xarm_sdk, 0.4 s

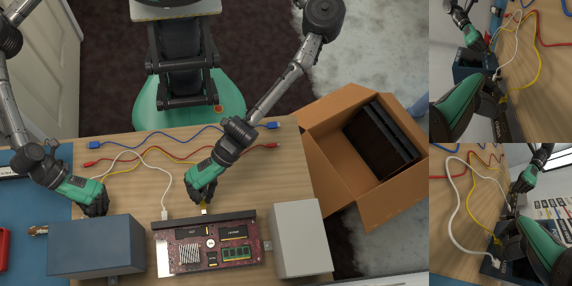R 656 -257 56, 58 2 -81, 4 100 5, 2, tips 12 35 124, 16 59 125, 6 45 62, -10 43 56, -22 42 50. L 653 11 58, 59 -2 -81, -4 100 -5, 3, tips 14 -33 124, 17 -58 125, 7 -45 63, -10 -43 56, -22 -42 51. Base. Camera 883 12 1004, -37 5 -93, 13 99 0
right.set_servo_cartesian([655.9, -257.0, 56.4, 176.3, 35.5, 175.3])
right.set_gripper_position(21)
right.move_thumb(12.5, 35.0, 124.0)
right.move_index(15.7, 59.4, 125.0)
right.move_middle(6.4, 45.3, 62.5)
right.move_ring(-10.0, 43.4, 55.7)
right.move_little(-22.0, 41.6, 50.4)
left.set_servo_cartesian([652.5, 11.4, 58.0, -176.5, 36.2, -175.8])
left.set_gripper_position(27)
left.move_thumb(14.3, -33.4, 124.3)
left.move_index(16.6, -58.0, 125.2)
left.move_middle(6.9, -44.8, 62.6)
left.move_ring(-10.1, -43.3, 55.8)
left.move_little(-21.8, -41.6, 51.0)
base.move(0.0, 0.0, 0.0)

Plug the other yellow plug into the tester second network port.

right.set_servo_cartesian([660.5, -257.3, 56.6, 176.3, 35.5, 175.3])
right.set_gripper_position(0)
right.move_thumb(14.7, 48.9, 119.2)
right.move_index(17.7, 45.4, 120.0)
right.move_middle(6.3, 45.2, 63.2)
right.move_ring(-10.1, 43.5, 55.6)
right.move_little(-21.7, 41.6, 50.2)
left.set_servo_cartesian([657.2, 10.2, 58.5, -176.5, 36.2, -175.8])
left.set_gripper_position(0)
left.move_thumb(16.0, -47.5, 120.2)
left.move_index(18.4, -44.7, 120.2)
left.move_ring(-10.2, -43.6, 55.6)
left.move_little(-21.4, -41.6, 51.0)
